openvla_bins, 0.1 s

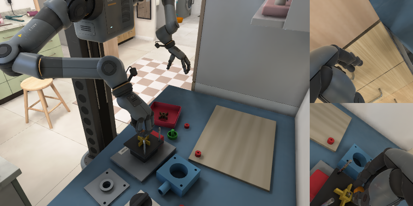R -42 88 692, -2 83 56, 77 37 -52, 5, tips 17 37 123, 25 60 124, 6 57 124, -13 42 57. L 134 -200 1255, 0 83 56, -90 -24 36, 96, tips 17 13 122, 29 -106 123, 6 -107 125, -18 -107 121. Camera 580, 1 -83 -56

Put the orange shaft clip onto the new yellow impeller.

128 129 129 128 128 128 0 128 128 128 128 128 128 128 128 128 128 128 128 128 128 128 128 128 128 255 128 128 128 128 128 128 128 128 128 128 128 128
